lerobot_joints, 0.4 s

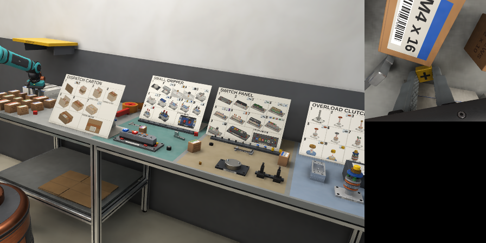R joints -24 5 103 2 59 -9, 685 280 22, 18 11 -98, -52 85 0, 23. Base. Camera -656 -1514 601, 86 40 -32, 45 -89 9
{"j1.pos": -23.6, "j2.pos": 5.4, "j3.pos": 103.5, "j4.pos": 1.9, "j5.pos": 58.8, "j6.pos": -8.8, "grip.pos": 21, "forward.pos": 0.0, "left.pos": 0.0, "turn_left.pos": 0.0}

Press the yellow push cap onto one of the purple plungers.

{"j1.pos": -23.6, "j2.pos": 4.5, "j3.pos": 99.9, "j4.pos": 1.8, "j5.pos": 63.3, "j6.pos": -8.7, "grip.pos": 0, "forward.pos": 0.0, "left.pos": 0.1, "turn_left.pos": 0.0}
